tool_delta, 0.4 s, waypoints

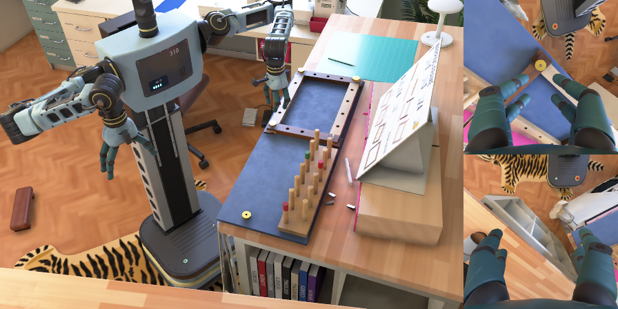R -350 832 887, 0 100 0, 79 0 62, 112, tips 19 -66 131, 19 66 131, -19 66 131, -19 -66 131. L 71 1000 1308, 0 100 0, -37 0 93, 35, tips 19 26 131, 19 -26 131, -19 -25 132, -19 25 131. Base. Camera 2049, -6 69 73, 100 9 0

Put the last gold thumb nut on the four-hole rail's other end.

R500501500500500500500t500500500i500500500m500500500r500500500 L499500500500500500499i500500500m500500500r500500500 B508484433
